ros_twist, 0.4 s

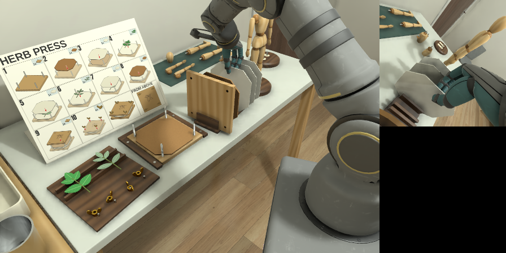R 367 -425 151, 1 0 -100, -32 -95 0, 13, tips 13 26 105, 18 52 105, 4 52 105. Base. Camera 186 409 586, 29 -74 -61, -94 -34 -2

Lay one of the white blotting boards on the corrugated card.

twist: {linear: {x: 0.000, y: 0.000, z: 0.000}, angular: {x: 0.00, y: 0.00, z: 0.00}}
gripper: {position: 0.002}
thumb: {thumb_x: -0.001, thumb_y: 0.013, thumb_z: 0.000}
index: {index_x: 0.000, index_y: -0.014, index_z: 0.000}
middle: {middle_x: 0.000, middle_y: -0.013, middle_z: 0.000}
cmd_vel: {linear: {x: 0.000, y: 0.000}, angular: {z: 0.000}}
